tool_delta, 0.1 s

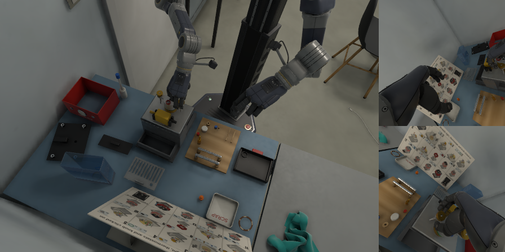R 0 846 576, 0 100 1, -35 1 -94, 29, tips 15 25 124, 24 68 125, 6 69 125, -10 41 66, -22 40 59. L 197 654 418, -23 96 -13, 85 26 45, 64, tips 15 -7 125, 24 -86 126, 7 -86 126, -10 -41 66, -21 -39 59. Base. Camera 1068, 3 88 48, 100 -4 0

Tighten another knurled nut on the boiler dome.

R498500499500500452501t500500500i500500500m500500500r500499500l500500500 L499500500500500500500t500500500i500500500m500499500r500500499l500500500
